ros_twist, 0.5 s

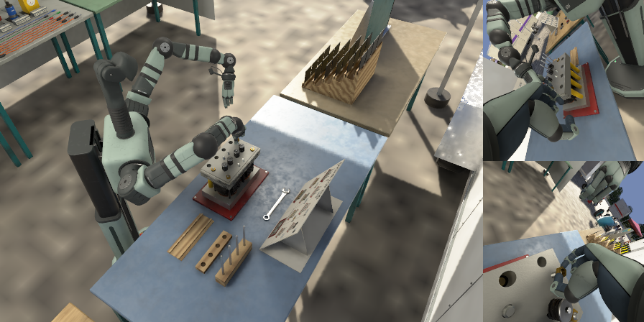R 498 106 216, -1 -1 -100, 40 92 -1, 6, tips 15 25 90, 16 51 92, 6 38 53, -9 36 47. L 483 286 281, 0 0 -100, 21 98 0, 15, tips 14 -20 91, 14 -58 91, 5 -37 63, -8 -34 55. Base. Camera 285 -1114 1428, 12 66 -74, 98 -20 -1

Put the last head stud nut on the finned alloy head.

right_twist: {linear: {x: 0.006, y: -0.002, z: -0.014}, angular: {x: 0.00, y: 0.00, z: 0.00}}
right_gripper: {position: 0.000}
right_thumb: {thumb_x: 0.000, thumb_y: 0.000, thumb_z: 0.000}
right_index: {index_x: 0.000, index_y: 0.000, index_z: 0.000}
right_middle: {middle_x: 0.000, middle_y: 0.000, middle_z: 0.000}
right_ring: {ring_x: 0.000, ring_y: 0.000, ring_z: 0.000}
left_twist: {linear: {x: 0.000, y: -0.002, z: 0.000}, angular: {x: 0.00, y: 0.00, z: 0.00}}
left_gripper: {position: 0.014}
left_thumb: {thumb_x: 0.000, thumb_y: 0.000, thumb_z: 0.000}
left_index: {index_x: 0.000, index_y: 0.000, index_z: 0.000}
left_middle: {middle_x: 0.000, middle_y: 0.000, middle_z: 0.000}
left_ring: {ring_x: 0.000, ring_y: 0.000, ring_z: 0.000}
cmd_vel: {linear: {x: 0.000, y: 0.000}, angular: {z: 0.000}}
